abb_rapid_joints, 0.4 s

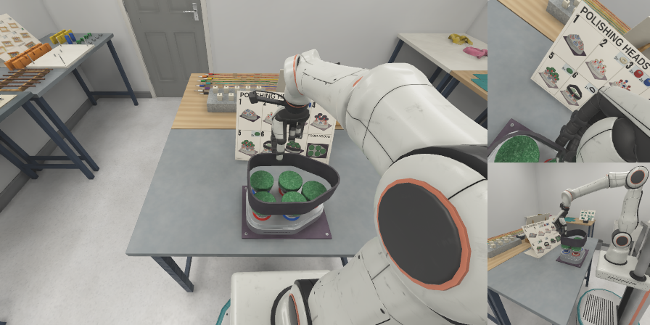R joints -1 -5 113 -20 66 -12, 503 23 207, -37 2 -93, 93 -7 -37, 1, tips 21 52 176, 33 74 178, 9 76 177, -14 61 80, -31 59 73. Torso joints 528. Base. Camera 20 154 713, 66 -2 -75, -3 -100 0
MoveAbsJ [-0.9,-4.6,113.3,-20.2,65.8,-12.0], vmax, fine, tool0;
g_MoveTo 1.4;
Set_thumb [21.0,52.3,176.4];
Set_index [33.2,73.9,178.1];
Set_middle [9.1,76.1,177.4];
Set_ring [-14.2,60.7,80.0];
Set_little [-31.0,59.0,72.7];
Set_torso [528.2];
Set_base [0.0,0.0,0.0];

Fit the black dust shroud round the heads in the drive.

MoveAbsJ [-1.8,-4.0,114.0,-22.6,64.5,-6.8], vmax, fine, tool0;
g_MoveTo 0.0;
Set_thumb [25.9,75.7,167.6];
Set_index [29.9,60.2,172.3];
Set_middle [7.7,67.0,172.9];
Set_ring [-14.3,61.1,79.6];
Set_little [-30.3,58.5,73.2];
Set_base [-0.1,-0.1,0.0];
